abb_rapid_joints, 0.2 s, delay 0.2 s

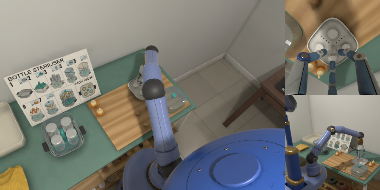R joints 6 44 -33 75 24 67 -58, 558 -241 89, 0 0 -100, 95 30 0, 34, tips 0 -25 147, 21 12 146, -22 12 147. Torso joints 515. Base. Camera 4 348 1111, 38 -42 -82, -57 -81 14
MoveAbsJ [6.1,44.3,-33.2,75.4,24.5,67.3,-58.5], vmax, fine, tool0;
g_MoveTo 33.7;
Set_thumb [0.0,-25.1,146.5];
Set_index [21.2,12.0,146.1];
Set_middle [-21.7,12.5,146.6];
Set_torso [514.8];
Set_base [0.0,0.0,0.0];

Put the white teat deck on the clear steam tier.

MoveAbsJ [6.4,45.7,-31.9,78.1,25.5,62.7,-59.7], vmax, fine, tool0;
g_MoveTo 33.9;
Set_thumb [0.0,-24.5,146.6];
Set_index [21.5,12.2,146.2];
Set_middle [-22.1,12.8,146.3];
Set_base [0.1,0.2,0.0];
